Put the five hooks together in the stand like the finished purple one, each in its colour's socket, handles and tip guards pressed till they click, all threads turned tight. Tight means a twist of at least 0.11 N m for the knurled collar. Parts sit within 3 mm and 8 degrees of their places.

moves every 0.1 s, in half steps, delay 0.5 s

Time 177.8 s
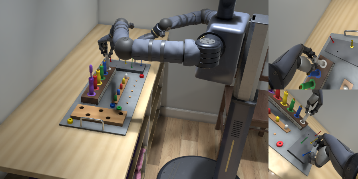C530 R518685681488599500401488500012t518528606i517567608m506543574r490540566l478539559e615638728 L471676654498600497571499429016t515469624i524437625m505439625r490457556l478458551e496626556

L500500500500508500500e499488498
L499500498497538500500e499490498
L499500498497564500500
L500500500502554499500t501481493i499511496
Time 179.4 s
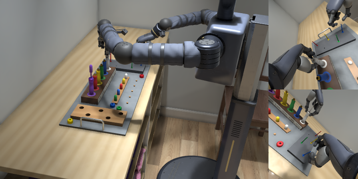C530 R518685681488599500401488500012t518528606i517567608m506543574r490540566l478539559e615638728 L471676654497600501488500401016t515468624i523437625m506439625r490457556l478458551e497632558

L501500502500504500500t501474490i498515495m500511495
L500500500500532500500
L500500500500564500500i498515494e516490570
L500500500500558500500t500475490
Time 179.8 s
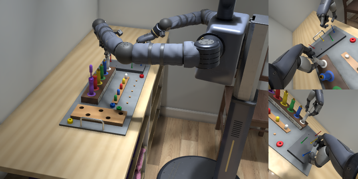C530 R518685681488599500401488500012t518528606i517567608m506543574r490540566l478539559e615638728 L471676654497600501478500403015t515468624i524437625m505439625r490457556l478458551e497632559

L501500502500528500500t499476490m500508496
Lt498477491i497514495m500507497
hold
Lt498478491m500506497
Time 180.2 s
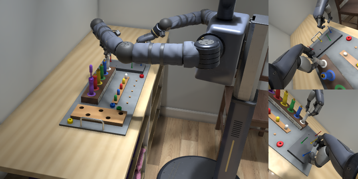C530 R518685681488599500401488500012t518528606i517567608m506543574r490540566l478539559e615638728 L470676653497600501455500411015t516468624i524436625m506440625r490457556l478458551e499632566

Lt499489497i500507498m500503499
Lt500501500i501500500m500500499
Lt500502500i501498500m500498500
Lt500502500i500497500m500497500
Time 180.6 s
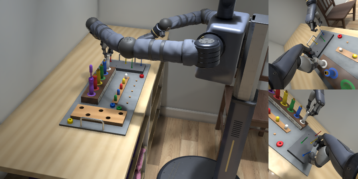C530 R518685681488599500401488500012t518528606i517567608m506543574r490540566l478539559e615638728 L470676654497600502445500417015t516468624i523436625m506441625r490457556l478458551e500631571

Lt500502500i500497500m500497500
hold
Li500501500
Lt499501500i500501500m500497500r500501504l501502502
Lt499501500l501503503
Lm501497501r500502507l500502505
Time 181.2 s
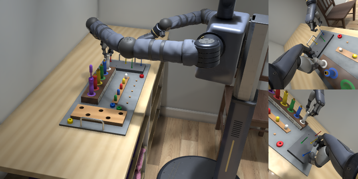C530 R518685681488599500401488500012t518528606i517567608m506543574r490540566l478539559e615638728 L471676654497600502444500417022t517472624i524432625m506437625r490457556l478458551e500631571

Lt499501500r500500504
Lr500499503l500500503
Lr500500502
L502498499500478500500l501500502
L503498498500446500500
